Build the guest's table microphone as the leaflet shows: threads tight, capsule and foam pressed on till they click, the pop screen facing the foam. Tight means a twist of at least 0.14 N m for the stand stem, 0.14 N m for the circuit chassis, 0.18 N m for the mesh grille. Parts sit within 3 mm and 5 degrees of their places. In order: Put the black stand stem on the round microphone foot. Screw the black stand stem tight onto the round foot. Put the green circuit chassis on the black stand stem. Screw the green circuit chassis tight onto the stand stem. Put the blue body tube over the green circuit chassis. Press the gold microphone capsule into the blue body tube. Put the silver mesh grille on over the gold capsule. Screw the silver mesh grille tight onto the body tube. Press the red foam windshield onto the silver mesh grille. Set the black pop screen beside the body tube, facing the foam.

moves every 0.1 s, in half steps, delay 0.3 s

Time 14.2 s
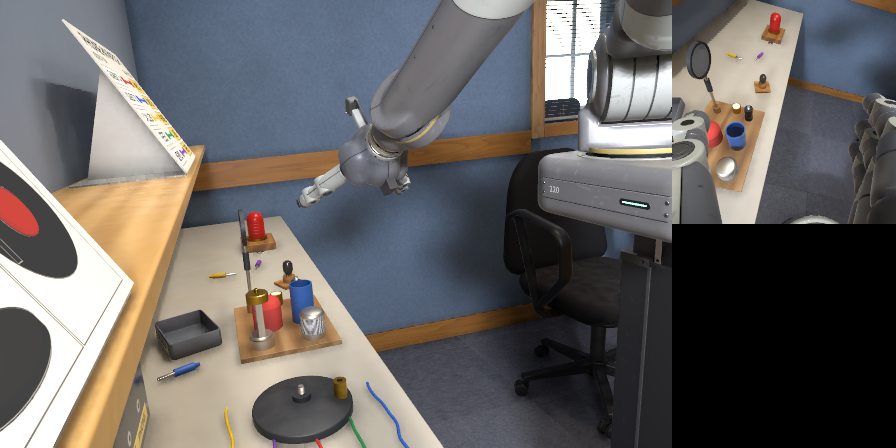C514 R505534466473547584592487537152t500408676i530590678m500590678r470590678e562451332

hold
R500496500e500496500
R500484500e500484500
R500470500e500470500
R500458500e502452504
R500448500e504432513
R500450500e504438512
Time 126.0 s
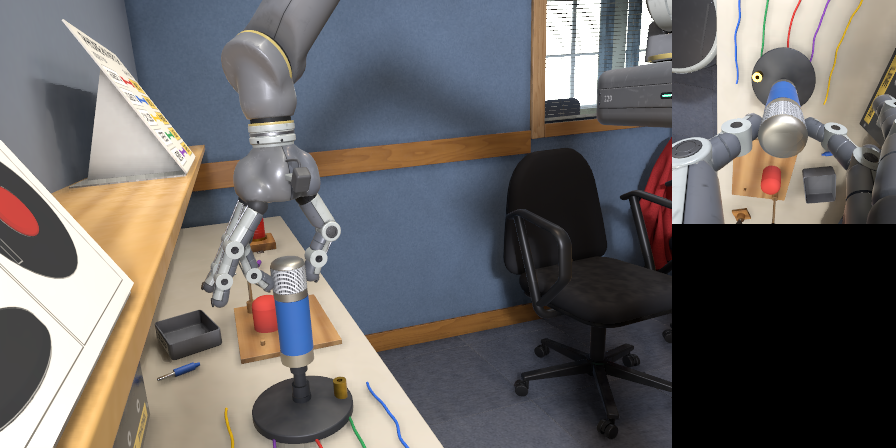C514 R479553405500600500401500483040t500466675i530597675m500529677r470604673e549420378

R504498502500610500500
R504500502500610500500e509538455
R504500502500610500500
R504498502499610498500
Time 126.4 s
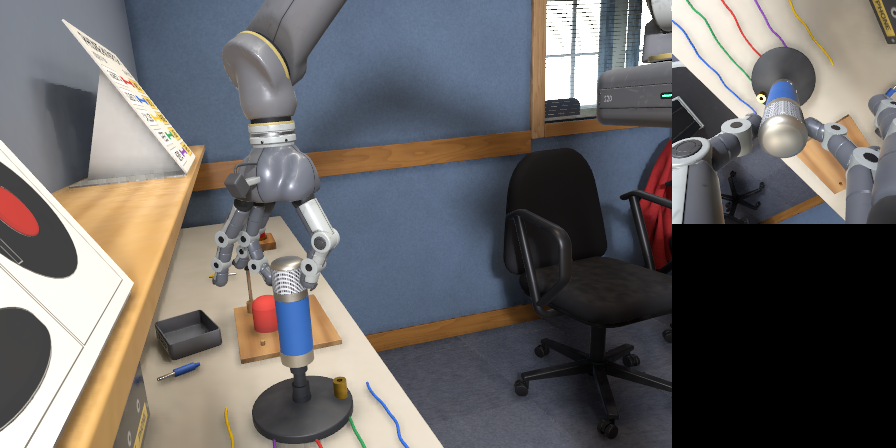C514 R479553406500600500423500563040t500466675i530595676m500530677r470607671e551427368

R504500502499610498500e507544465
R504500502500610500500
R504498499500610500500e508550467
R504500499499608498500
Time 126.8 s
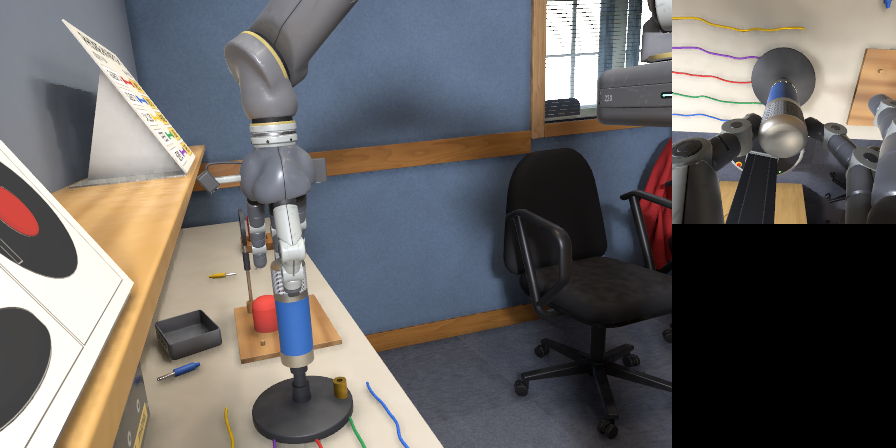C514 R479553406500600500497500600040t500466675i530595676m500529677r470607671e553437359

R503500500499606498500
R503498500500604500500
R502498499500604500500e509546479
R502500499500604500500
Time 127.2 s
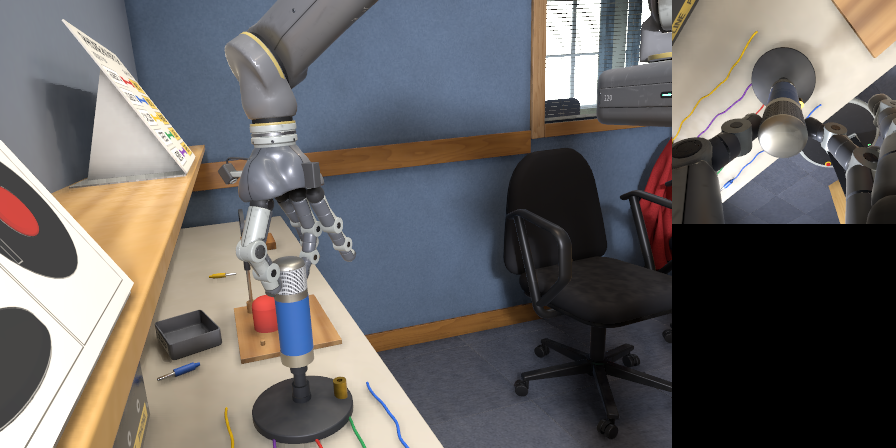C514 R480553406500600500573500569040t500466675i530595676m500529677r470607671e554447353

R502500499500604500500
R502500499500596500500e507544486
R500500500500586500500e510548487
R500500500500584500500e506556489
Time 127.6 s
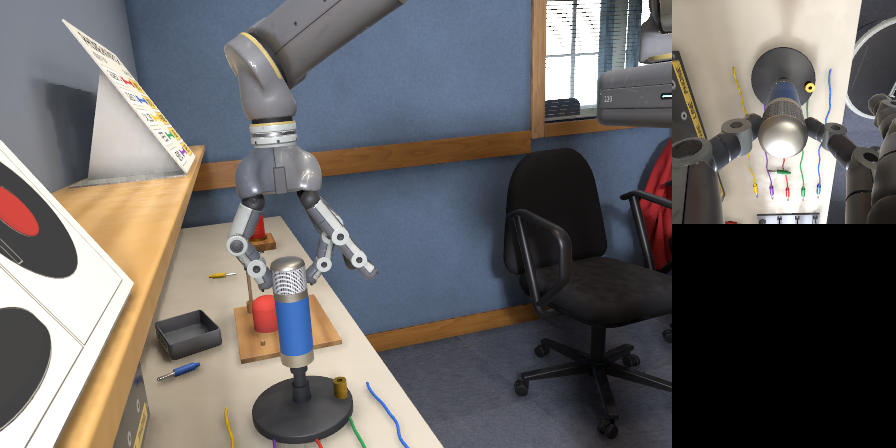C514 R480553406500600500600500495039t500466675i530595676m500529677r470607671e556457349

R500498500500592500500
R500500500500588500500
R500498500498554501500
R500500500
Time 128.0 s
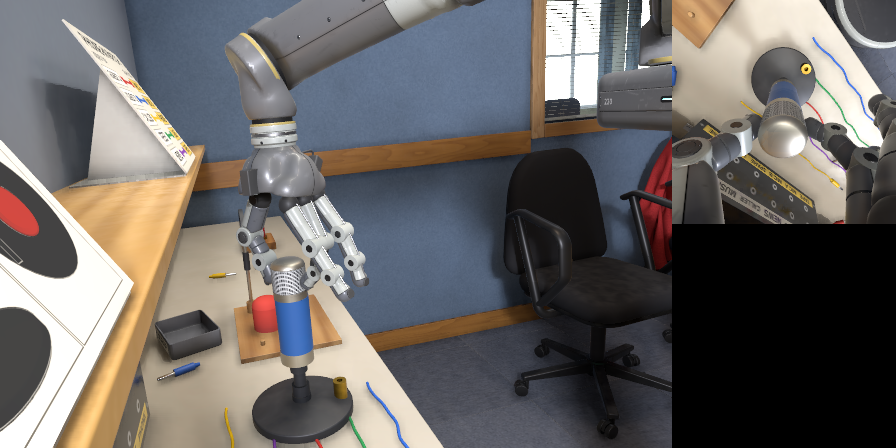C514 R480553406500600500574500433039t500466675i530595676m500529677r470607671e557468347

R501500502500504500500
hold
hold
hold
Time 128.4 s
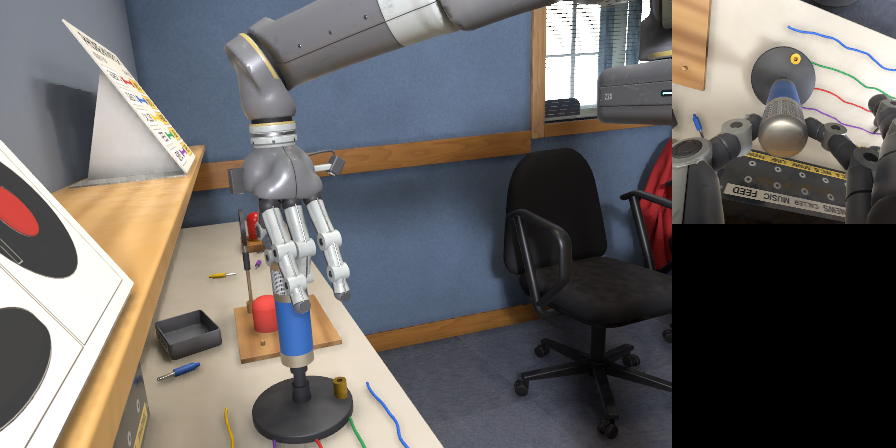C514 R480553405500600500548500413039t500466675i530595676m500529677r470607671e558471347

hold
hold
R503498503
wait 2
Rt500525492m500462484
Rt500507498m500488497
Rt500499500m500501500
Rt500498500m500502500
R501492502t500497500m500502500
R500482500t500496500i500502499m500504500r500501499
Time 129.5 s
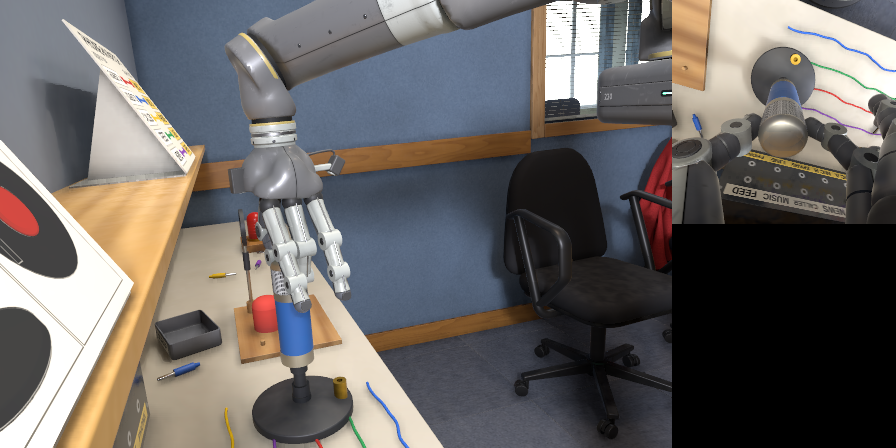C514 R480553406500600500548500412042t500465675i530595676m500531678r470607671e558470347

R500462500t500486500i500515492m500514500r500508494
R504450505500494503500t500488500i500517491m500514500r500507495
R520468523501468510500i500516490m500510500r500515489
R536500545503444516500i500515489r500511492
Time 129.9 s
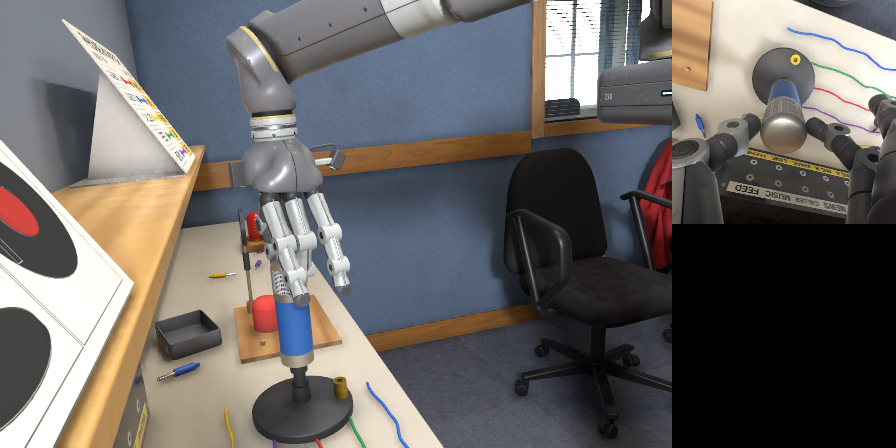C514 R480549406500600500548500412054t500460675i530599674m500537678r470606671e558468347

R541518554503434519500i500513490r500507494e507434502
R538524554506432519500t500499501r500505495e499396520
R537526552508434519500i500505496r500506494e488384542
R529526549510442518500r500506495e482394555
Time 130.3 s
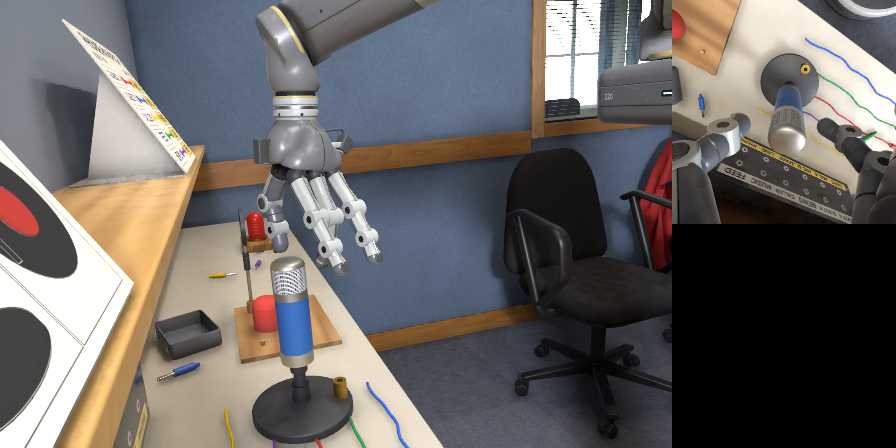C514 R486547414490599499575507435072t500451675i530620661m500547678r470618663e560457345

R519524547512448516500e477414565
R512524548513450518500e473426573
R502524548513450518500e467448576
R492526552514450517500e463488561
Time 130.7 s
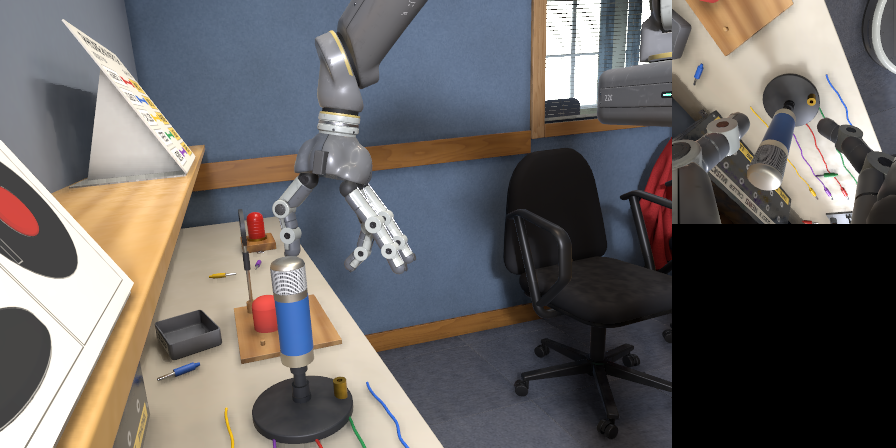C514 R492553425476597498595522476073t500451676i530624657m500547678r470625657e556434357

R485528553517450517500e463516545
R473530558521448519500e459538541
R458532565523444520500e453556543
R449534570524442522500e451568547
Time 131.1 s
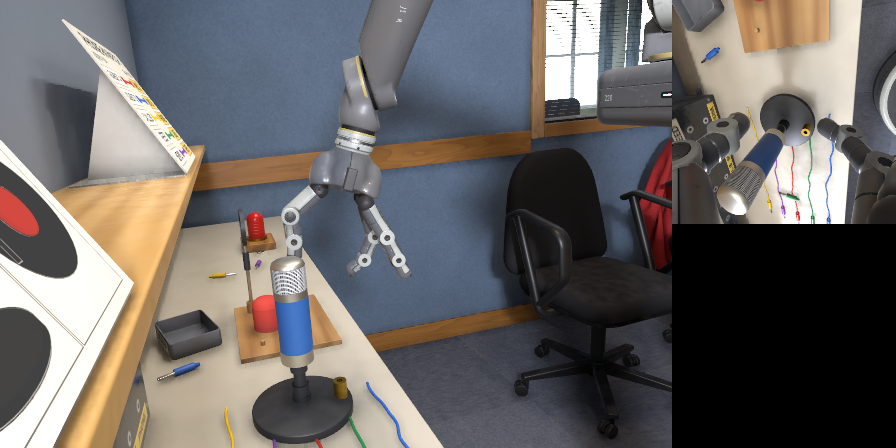C514 R490559436465594497592535517073t500451676i530624657m500547678r470625657e548430371

R449536570526444525500e455576546
R452538567529446528500e460586545
R458536565530446529500e466590543
R466536561535448531500
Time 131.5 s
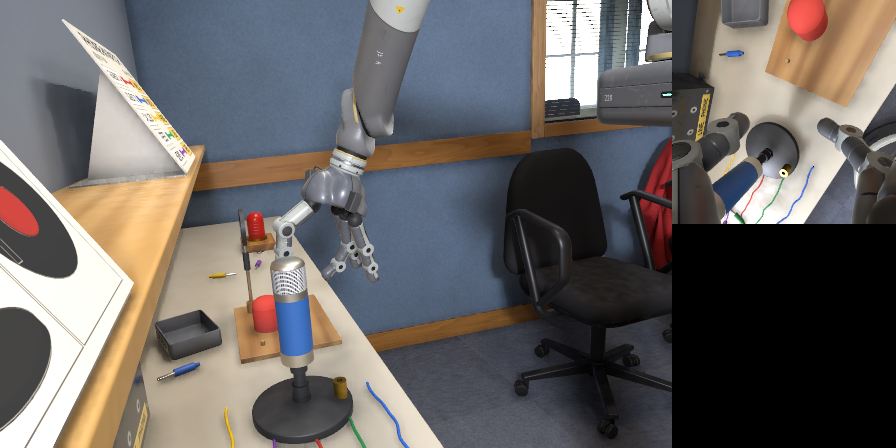C514 R480566451452588495569541560073t500451676i530624657m500547678r470624657e538443381

R473536558537452534500
R479536555538454536500
R482538555541454539500
R485540553544456539500e504628536
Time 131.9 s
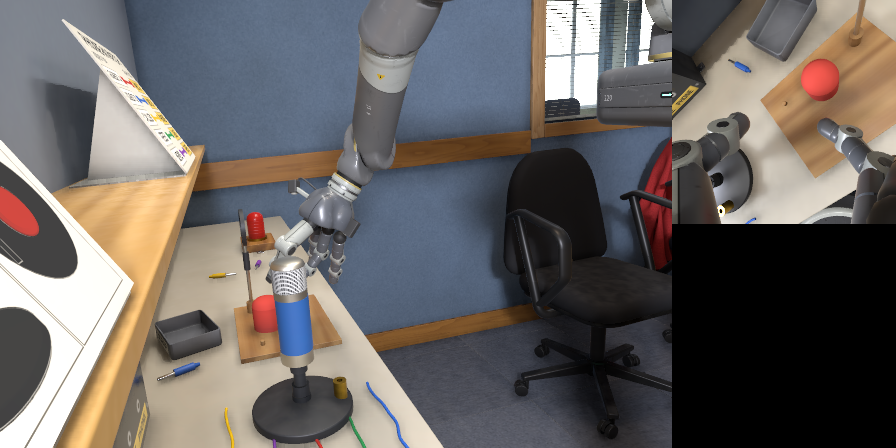C514 R472574464436577494530532590073t500451676i530624657m500547678r470624657e532463390

R488536547543464537500e513622531
R494522526526480525500
R499506508
R499498498500500503500
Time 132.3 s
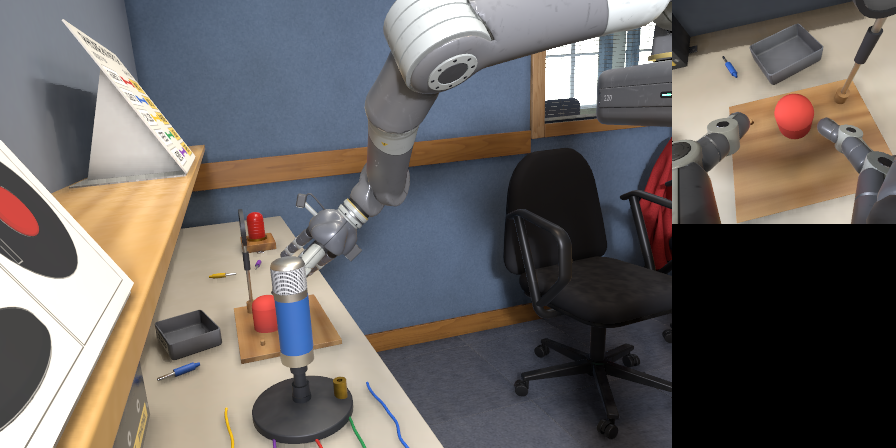C514 R468582476420559492493504600073t500451676i530624657m500547678r470624657e532488398

hold
hold
hold
R499500498
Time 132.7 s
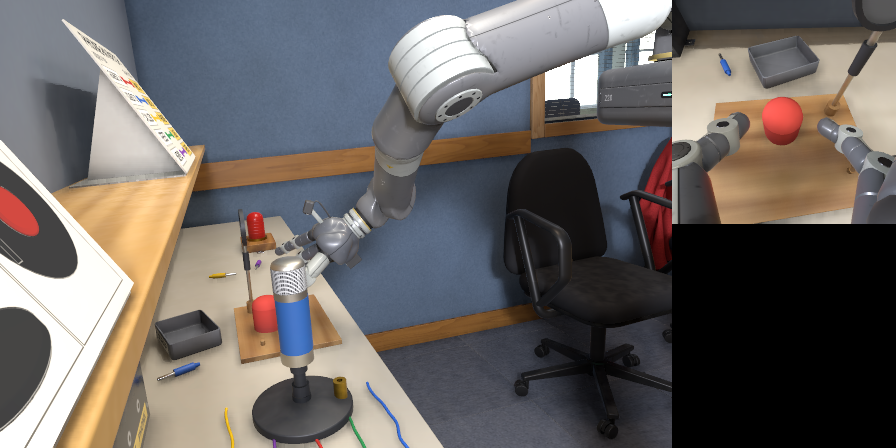C514 R468583477418556492490500600073t500451676i530624657m500547678r470624657e532492399

hold
R499500498
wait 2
R487518498
R475534498
R472538498
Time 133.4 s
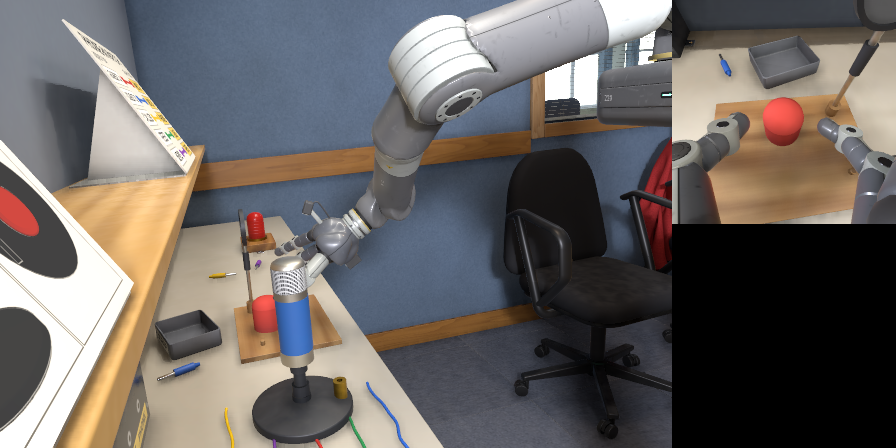C514 R468583477418556492491500600073t500451676i530624657m500547678r470624657e532491399

R476534500
R479530497
R482526497
R489516499
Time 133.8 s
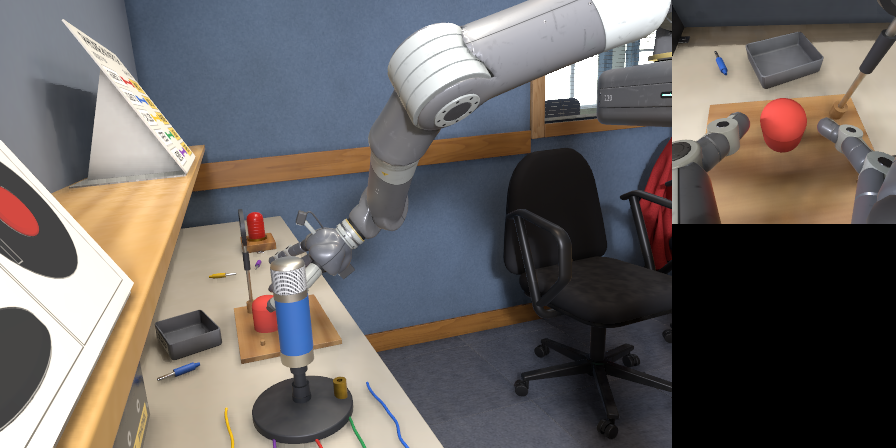C514 R462589476418556492490501600073t500451676i530624657m500547678r470624657e533494403

hold
hold
hold
Rt500504500m500496500
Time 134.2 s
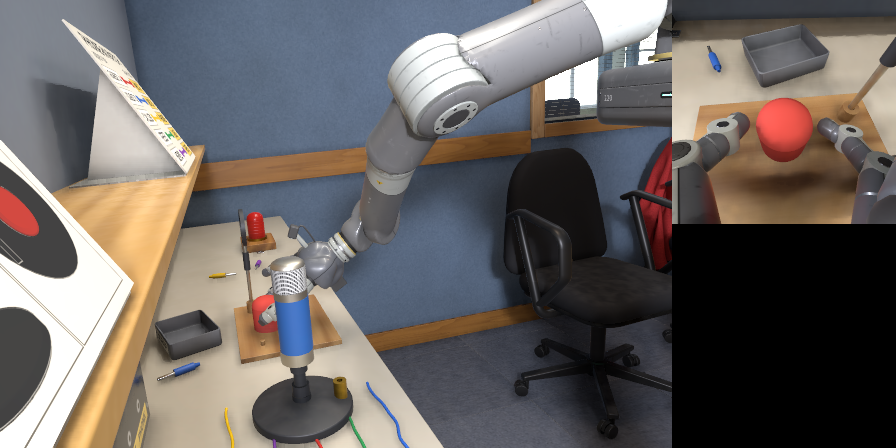C514 R459594476418556492490500600073t500451676i530624657m500547678r470624657e533496405

Rt500505500m500495500
Rt500505500m500495500
Rt500505500m500495500
Rt500501500m500499500
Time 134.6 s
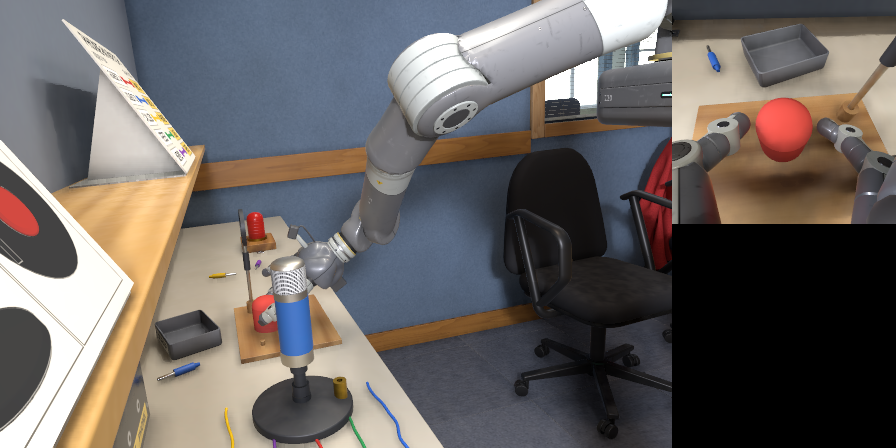C514 R459594476418556492490500600068t500453676i530624657m500544678r470624657e533496404

Rt500509499i500497502m500486498r500497502
Rt500503500i500501500m500497500r500500499
Rt500512498i500498502m500485497r500498502
R502496499t500501500i500502499m500502501r500502498
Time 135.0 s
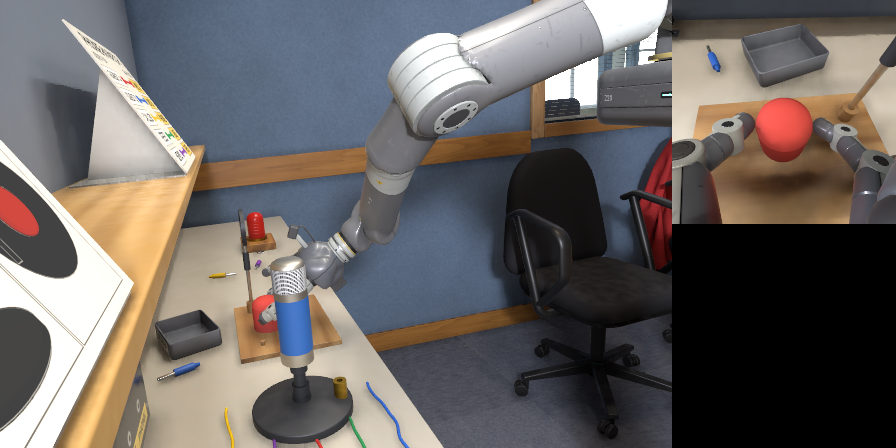C514 R459594476418556492490500600058t500457676i530624658m500539678r470624658e533496404

R508480493e502494480
R513460484
R517448467503498500500m500501500
R518442450r500501500
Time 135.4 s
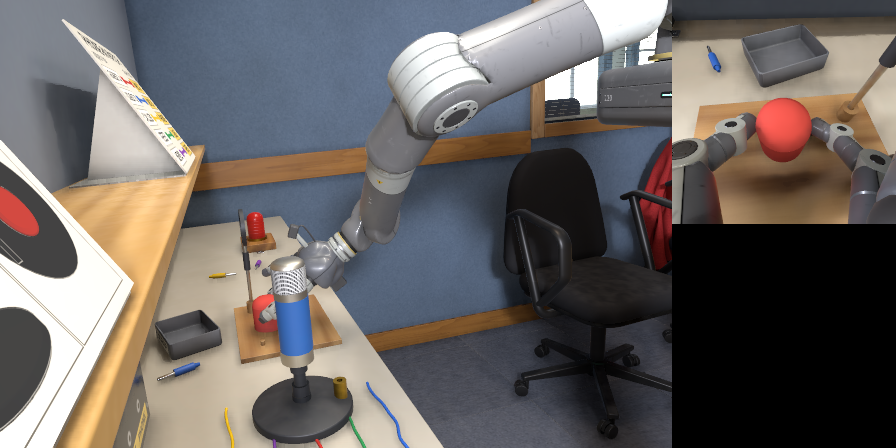C514 R460592475418556492491500600055t500460676i530625657m500538678r470623658e533495403

R521434432503496500500m500499500e510454420
R523422420503496500500e518446408
R523412417500496500500
R520408422500494500500
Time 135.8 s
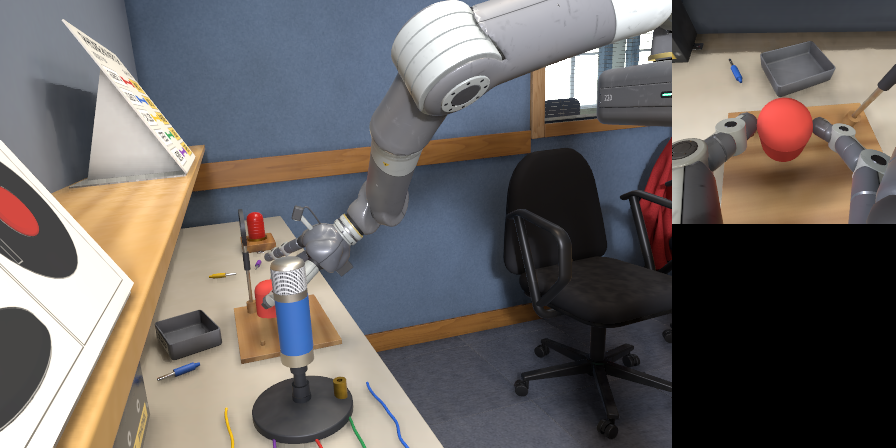C514 R464581467418556492490499599056t500460676i530625657m500540678r470626656e533489394

R517404428500492500500
R515402429497492500500
R517402428497492500500m500499499e541424434
R517402428497492500500e547426436
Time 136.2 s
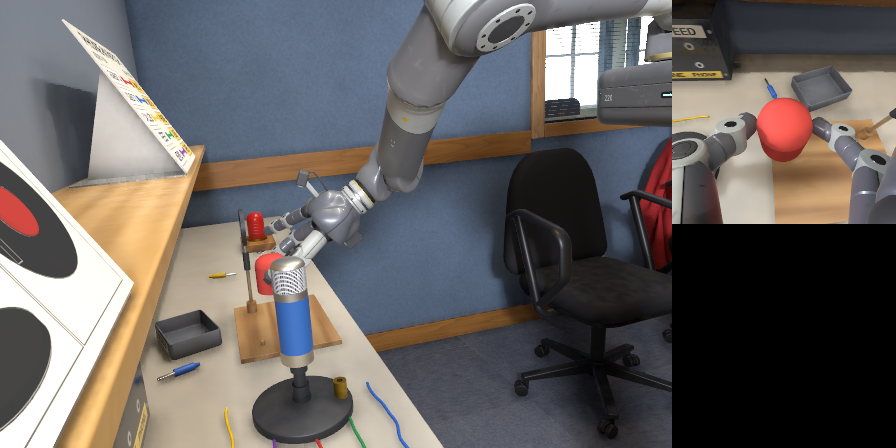C514 R469559448418556490486497599056t500459676i530625657m500539678r470625657e539470371

R519408421497492500500m500499499
R521420414497492500500m500499500
R527448406497492500500
R532480402497492500500e571468439
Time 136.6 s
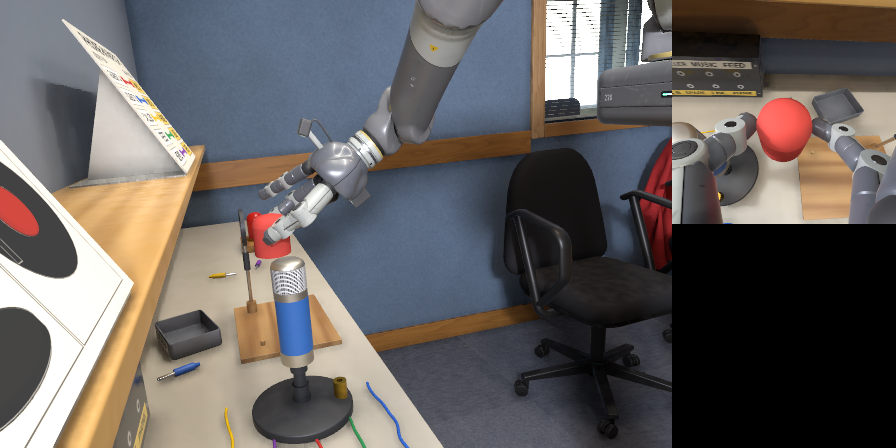C514 R473538431419556485481499598056t500459676i530625657m500539678r470625657e550453357

R528502413m500498500
R522514434500496500500
R513512465
Rm500499500
